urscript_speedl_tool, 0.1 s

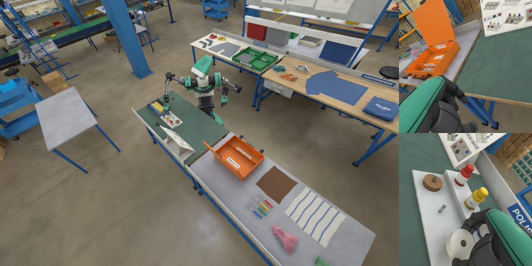R -616 1592 1694, 0 100 0, -11 0 -99, 49, tips 15 14 124, 24 79 125, 6 78 125, -10 43 56, -22 42 51. L 115 1473 1609, -19 98 -7, 14 9 99, 23, tips 15 -21 124, 15 -73 125, 6 -43 74, -10 -40 66, -21 -39 60. Base. Camera 1656, -9 78 62, 99 12 0

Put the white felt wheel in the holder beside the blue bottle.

speedl(in_tool([-0.001, 0.001, 0.019, 0.00, 0.00, 0.00]), a=5) # right
rq_move(163) # right
set_thumb([0.000, 0.000, 0.000]) # right
set_index([0.000, 0.000, 0.000]) # right
set_middle([0.000, 0.000, 0.000]) # right
set_ring([0.000, 0.000, 0.000]) # right
set_little([0.000, 0.000, 0.000]) # right
speedl(in_tool([0.000, 0.000, 0.000, 0.00, 0.00, 0.00]), a=5) # left
rq_move(196) # left
set_thumb([0.000, 0.000, 0.000]) # left
set_index([0.000, 0.000, 0.000]) # left
set_middle([0.000, 0.000, 0.000]) # left
set_ring([0.000, 0.000, 0.000]) # left
set_little([0.000, 0.000, 0.000]) # left
set_base([0.000, 0.000, 0.00])
